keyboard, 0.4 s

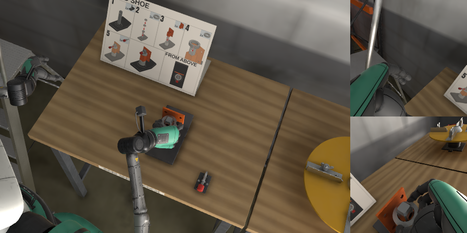R 38 1194 609, 5 70 71, 100 1 -9, 30, tips 16 17 124, 15 77 125, 6 45 63, -10 43 56, -22 41 51. L -371 1143 782, 53 72 45, 65 0 -76, 75, tips 15 -2 125, 23 -92 126, 6 -92 126, -10 -40 66, -21 -39 59. Base. Camera 1344, 4 88 47, 100 -5 0

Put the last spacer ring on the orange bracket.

R> f7 w1 z4 thumb -1 -30 7 index -2 30 7 L> x1
